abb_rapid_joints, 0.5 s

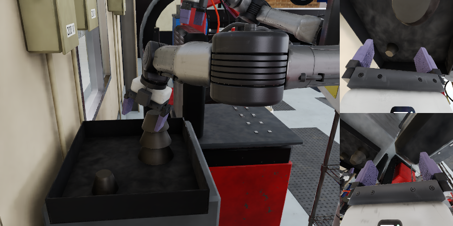R joints 103 48 -74 95 -83 106 71, 542 -272 388, 15 6 -99, -36 -93 -12, 94. L joints 97 45 -102 103 -101 70 -38, 580 213 170, 31 -5 -95, -94 14 -31, 92. Torso joints 574. Base. Camera 336 876 467, 23 -90 -38, -97 -25 0
T_ROB_R: MoveAbsJ [102.8,47.8,-74.5,94.6,-82.9,105.6,70.6], vmax, fine, tool0;
T_ROB_R: g_MoveTo 94.0;
T_ROB_L: MoveAbsJ [96.7,44.6,-102.1,102.7,-101.4,70.1,-37.6], vmax, fine, tool0;
T_ROB_L: g_MoveTo 92.4;
Set_torso [574.2];
Set_base [0.0,0.0,0.0];

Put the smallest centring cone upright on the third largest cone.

T_ROB_L: MoveAbsJ [93.3,48.2,-102.9,93.1,-103.7,70.6,-28.3], vmax, fine, tool0;
T_ROB_L: g_MoveTo 79.9;
